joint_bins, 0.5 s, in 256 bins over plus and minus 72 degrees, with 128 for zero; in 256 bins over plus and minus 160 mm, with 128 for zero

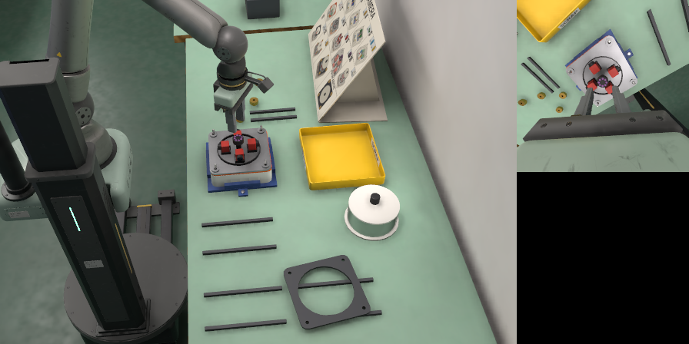R joints 46 14 -60 117 15 57 5, -31 -403 953, 0 -1 -100, -87 49 0, 35. Torso joints 429. Base. Camera -1079 -398 1912, 67 -3 -74, -8 -100 -3

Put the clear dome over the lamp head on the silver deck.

128 129 128 128 129 127 127 81 163 128 128 128
